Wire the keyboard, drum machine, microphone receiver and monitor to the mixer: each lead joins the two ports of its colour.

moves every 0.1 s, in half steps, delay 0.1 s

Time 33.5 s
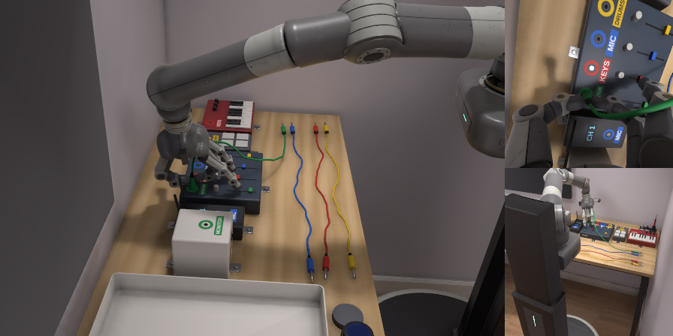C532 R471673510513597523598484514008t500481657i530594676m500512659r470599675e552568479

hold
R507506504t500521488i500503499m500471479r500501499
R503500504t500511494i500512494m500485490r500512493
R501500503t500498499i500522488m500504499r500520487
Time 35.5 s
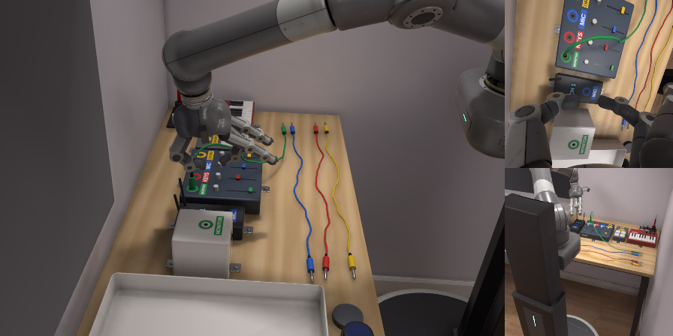C532 R488647491515596522598482510027t500474658i530625657m500525660r470624657e568543462

R590466496499508497500e558428476
R588472518499510497500
R573484550499512497500
R553496578497512496500
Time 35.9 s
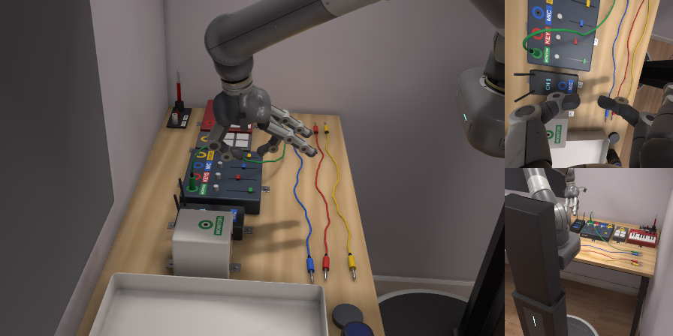C532 R507641494517597520598482503027t500474658i530625657m500525660r470624657e580529458

R538506595497512496500
R530510597499510497500
R527510598498510499500
R525508597498512499500
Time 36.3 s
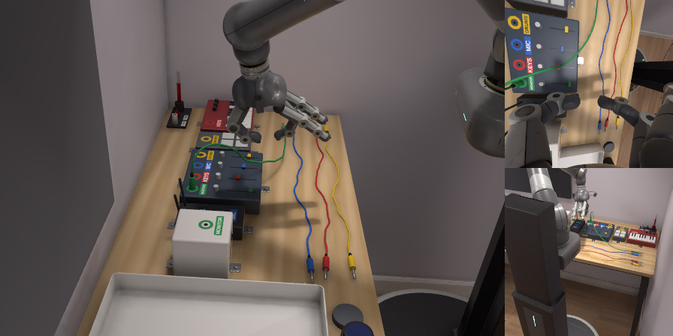C532 R514643516520597516598481495027t500474658i530625657m500525660r470624657e576526466

R524510599498512499500
R525512597498510499500
R524512595500510500500
R525512597500510500500
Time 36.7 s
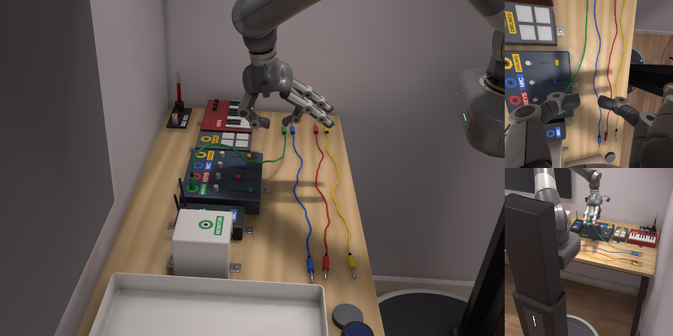C532 R520646540522597513597480486027t500474658i530625657m500525660r470624657e570526476

R523514596498510499500
R521516597498510499500
R518520598500510500500
R515524594499510502500
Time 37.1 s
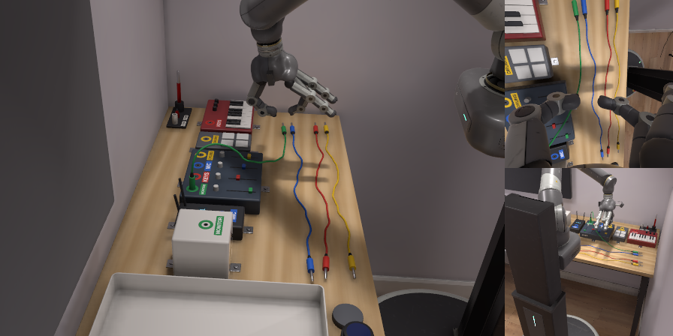C532 R524649560523597510596479480027t500474658i530625657m500525660r470624657e563530489

R514530593499510502500
R509534593500510500500
R505540593500510500500
R501542591499508502500
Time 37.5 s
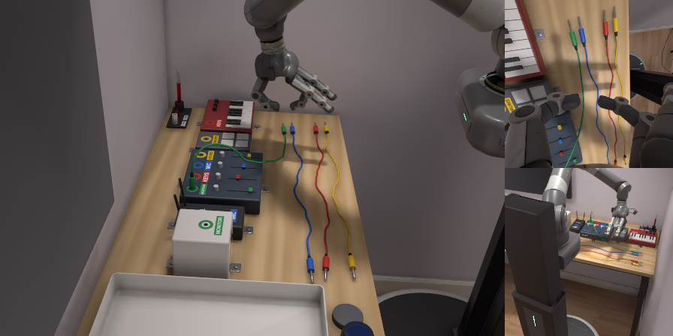C532 R526657581524597507594479473027t500474658i530625657m500525660r470624657e555538505

R501546587499508502500
R501550580499508502500
R500554564499506502500
R500556547501504503500
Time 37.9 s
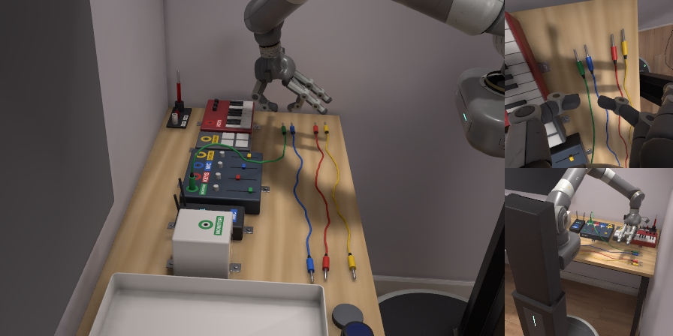C532 R527668598524597504592478468027t500474658i530625657m500525660r470624657e550550521

R500548530
R500536513502502501500
R498520504
hold
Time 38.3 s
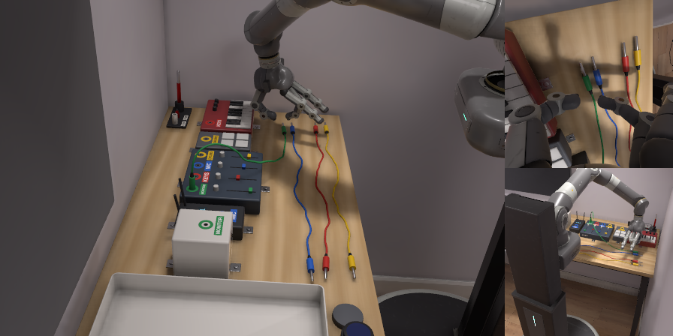C532 R526677602524597504592479466027t500474658i530625657m500525660r470624657e549556526

R499500502
hold
hold
hold
R504512497508498498500
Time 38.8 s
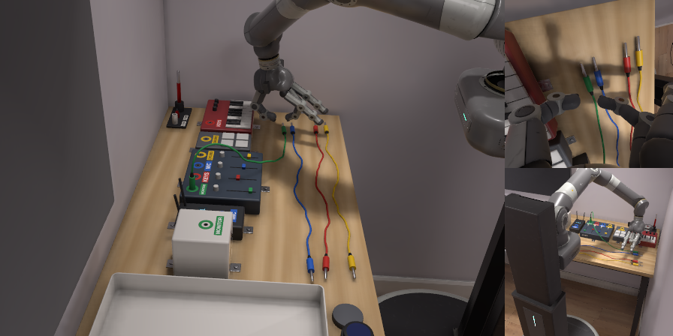C532 R526677603524597504592479466027t500474658i530625657m500525660r470624657e549556526

R508526498516496495500
R509534496516496495500
R509534500514498496500
R511532506
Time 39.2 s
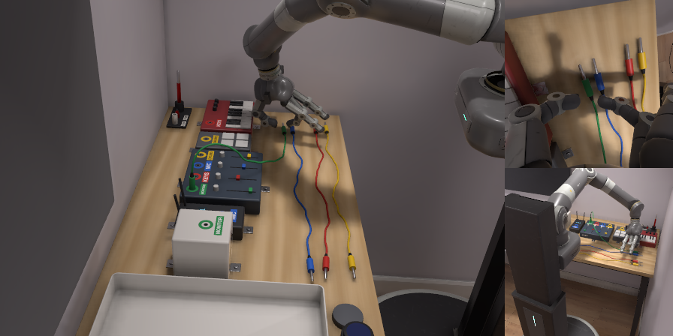C532 R528683603527595515592480466027t500474658i530625657m500525660r470624657e547563519

R508528502
R504516502
hold
hold
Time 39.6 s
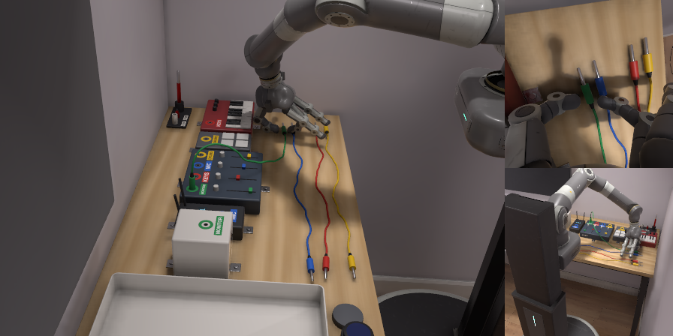C532 R529687603527595516592480466027t500474658i530625657m500524660r470624657e546565519

Rt500503500m500496500
Rt500504500
Rm500496500
Rt500503500m500496501
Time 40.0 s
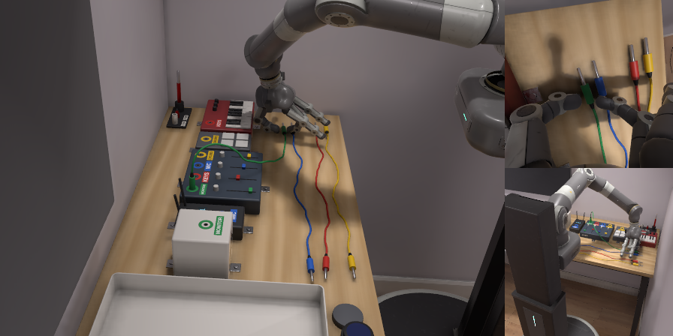C532 R529687603527595516592480466019t500477658i530625657m500520659r470624657e546565519

Rt500503500m500496501
Rt500503500m500496501
Rt500504500m500495500
Rt500504500m500498500
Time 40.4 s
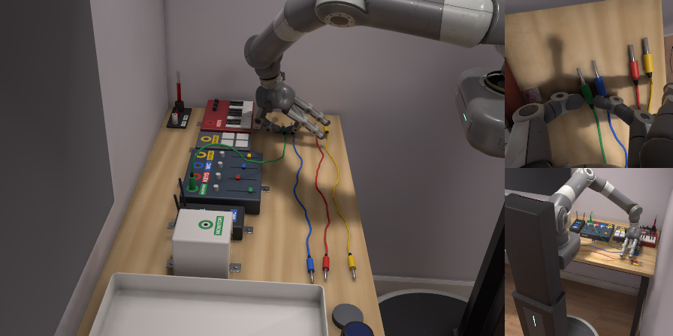C532 R529687603527595516592480466012t500480658i530625657m500516660r470624657e546565519

Rt500499500
Rt500506496i500497503m500487493r500497503
Rt500514491i500493506m500475484r500495505
Rt500520486i500493506m500470476r500493506
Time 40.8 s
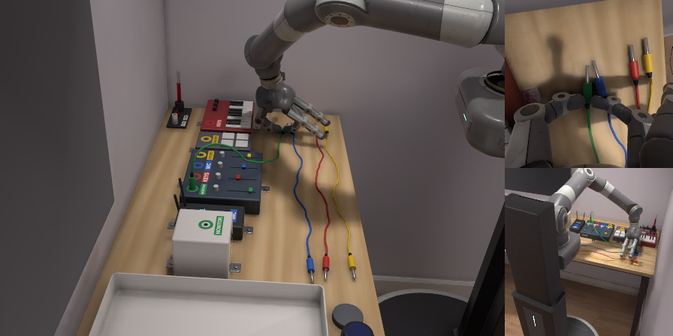C532 R529687603527595516592480466007t500482658i530622659m500512659r470623659e546565519

Rt500519487i500492506m500472479r500492506
R500496500t500519488i500492506m500474483r500492506
R500488500t500516490i500492506m500479488r500492506
R500476500t500513492i500492505m500484492r500492505
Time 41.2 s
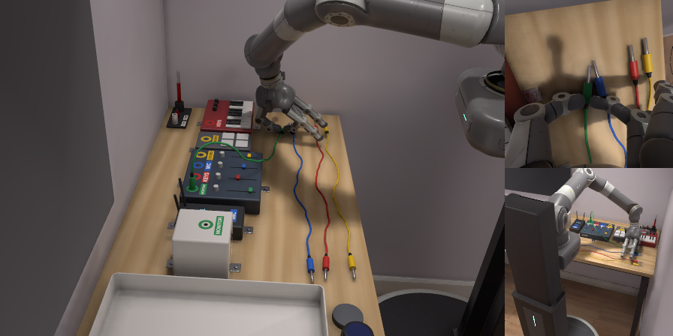C532 R529686603527595516592480466006t500482659i530612667m500511659r470613666e547564519

R501466498t500511493i500492505m500485492r500492505
R500458500t500511493i500492505r500492505
R499454502i500492505r500492505
R502462501i500493504r500492504
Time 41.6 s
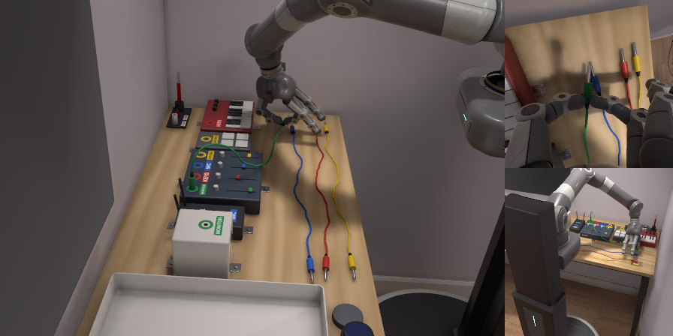C532 R529677603527595516592480466006t500482658i530602673m500512660r470603673e548558517

R502472501
R500486500
Rr500496501
hold
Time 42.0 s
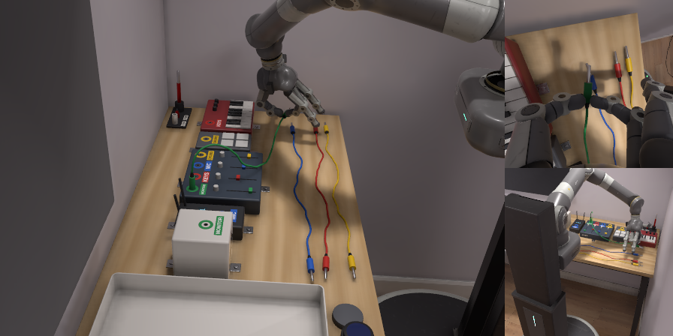C532 R529673603527595516592480466006t500482658i530598675m500512660r470594676e548556517

hold
Ri500509495r500509496
Ri500519488r500519490
Ri500520486r500521488
Ri500517487r500520486
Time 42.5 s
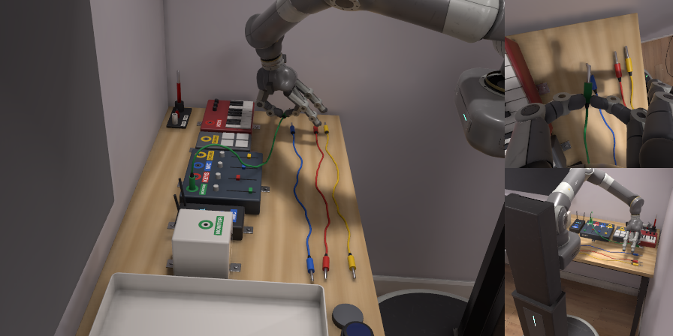C532 R529673603527595516592480466006t500482658i530614666m500512660r470611668e548556517

Ri500512490r500516488
hold
hold
hold
